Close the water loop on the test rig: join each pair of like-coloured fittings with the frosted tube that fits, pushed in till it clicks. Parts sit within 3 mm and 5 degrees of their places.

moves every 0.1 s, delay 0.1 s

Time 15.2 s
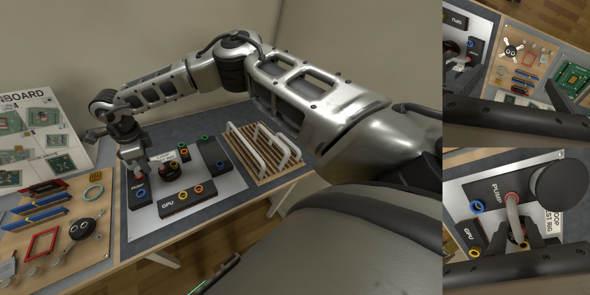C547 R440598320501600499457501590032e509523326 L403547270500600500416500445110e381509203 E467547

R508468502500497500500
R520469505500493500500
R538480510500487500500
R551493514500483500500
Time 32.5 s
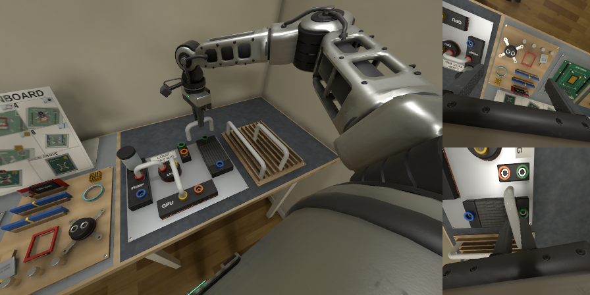C547 R478585357500600499446501584015e548517335 L403547270500600500416500445110e381508203 E467547

R480508501500510501500
R490510501500505501500
R497507501500502500500
hold
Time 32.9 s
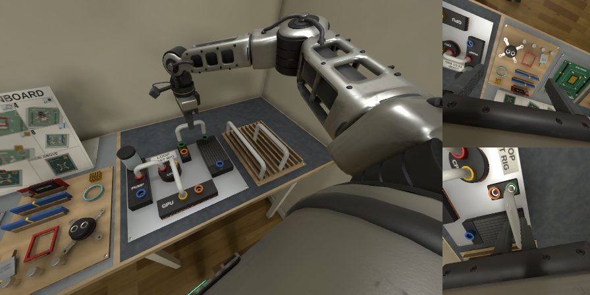C547 R471588358500600500457500590015e538519335 L403547270500600500416500445110e381508203 E467547

hold
hold
R501504500
R501508500
R502513500
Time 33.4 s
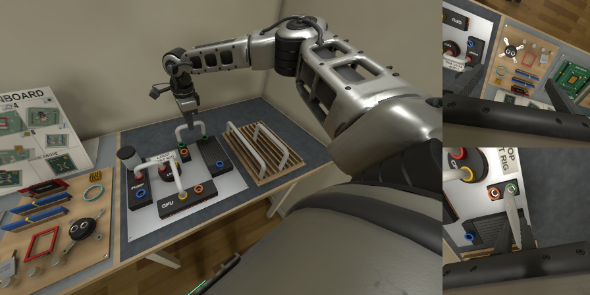C547 R471589358500600500457500590015e538520335 L403547270500600500416500445110e381508203 E467547

R502515500
R501515500
R500513500
R500512499
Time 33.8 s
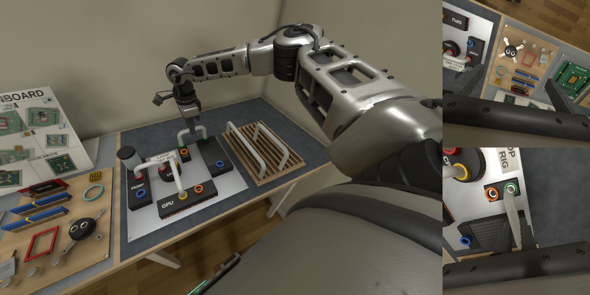C547 R472595358500600499457501590015e538523336 L403547270500600500416500445110e381508203 E467547

R500511500
R500512500
R500515500499500500500
hold
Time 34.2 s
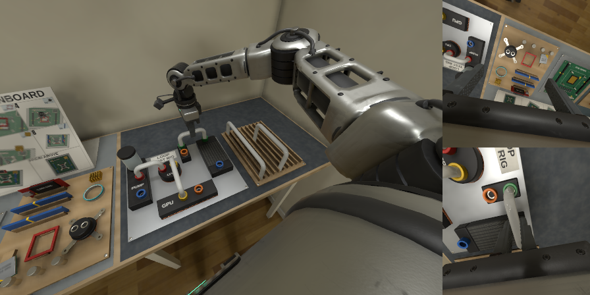C547 R471597358500600500457500590015e537524336 L403547270500600501416500445110e381508203 E467547

hold
R500510500
R500506500
R500501500
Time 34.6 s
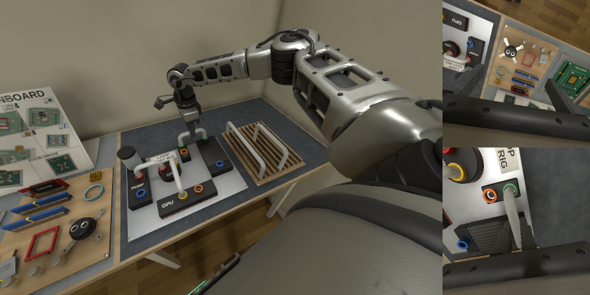C547 R471597358500600500457500590015e537524336 L403547270500600500416500445110e381508203 E467547

R500497500
hold
hold
hold
hold
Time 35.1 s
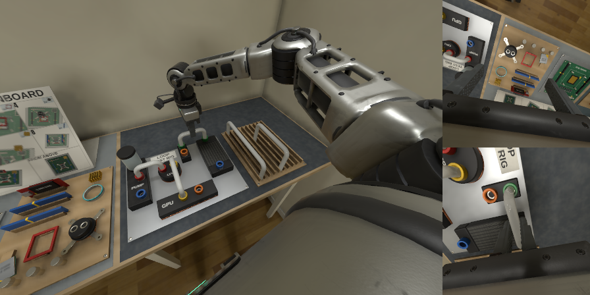C547 R472597358500600500457501590015e538524336 L403547270500600500416500445110e381508203 E467547

R500497500500500500517
hold
R500497500
hold
R500500499
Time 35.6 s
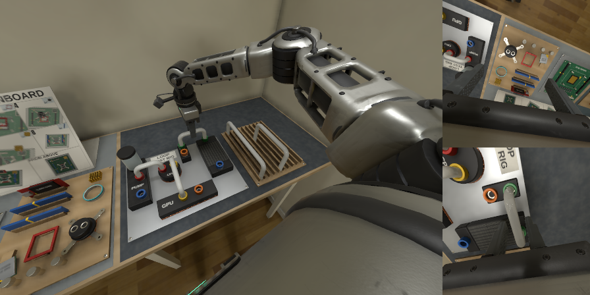C547 R471596358500600500457500590032e538524336 L403547270500600500416500445110e381508203 E467547

R500495499
R501488500
R504479500499497500500
R508474499499493500500
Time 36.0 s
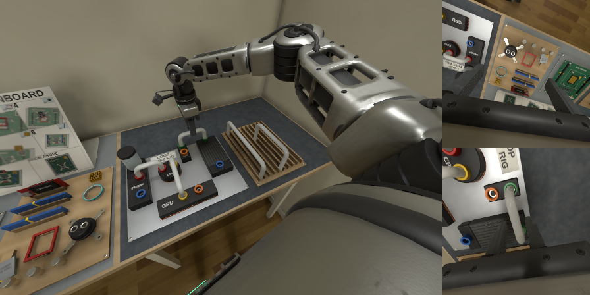C547 R472591358500600499456501590032e539522335 L403547270500600500416500445110e381508203 E467547

R514479498500488500500
R519489497500484500500
R521497498500481500500e521494499
R521500498500481500500e520496499
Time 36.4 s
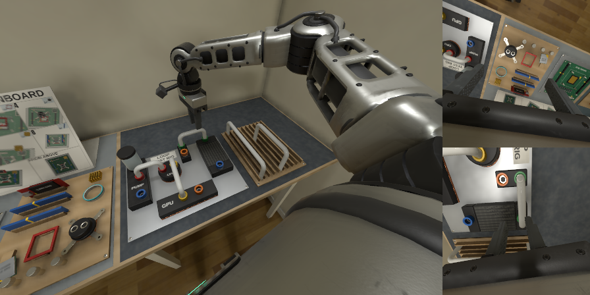C547 R479585357500600499437501578032e547518335 L403547270500600500416500445110e381508203 E467547

R520500497500482500500
R521501497500482500500
R521501498500481500500
R520500498500481500500
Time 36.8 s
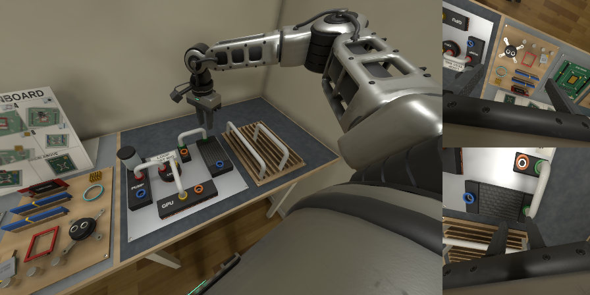C547 R487585356500600500421500561032e554518335 L403547270500600500416500445110e381508203 E467547

R520500497500482500500
R521501497500482500500
R521501497500482500500
R520500498500482500500
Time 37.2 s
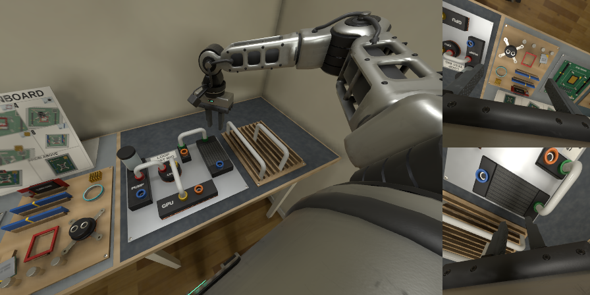C547 R497586354500600500406500534032e565519333 L403547270500600500416500445110e381508203 E467547

R520500497500482499500
R521501497500482499500
R521501497500481500500
R521500498500481500500
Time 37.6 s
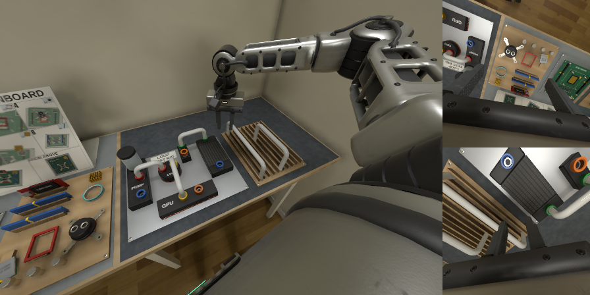C547 R505586353500600500401500511032e571520331 L403547270500600500416500445110e381508203 E467547

R520500497500482500500
R520501497500482500500
R520501497500482500500
R520500498499482500500
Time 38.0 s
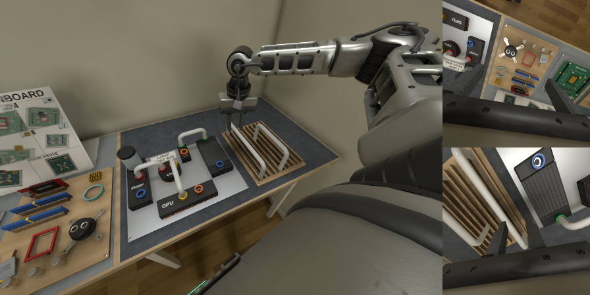C547 R513586352500600501401500483032e580522328 L403547270500600500416500445110e381508203 E467547

R519500498499483500500
R516501498500486500500e512499492
R511501498500490500500
R506500499500494500500
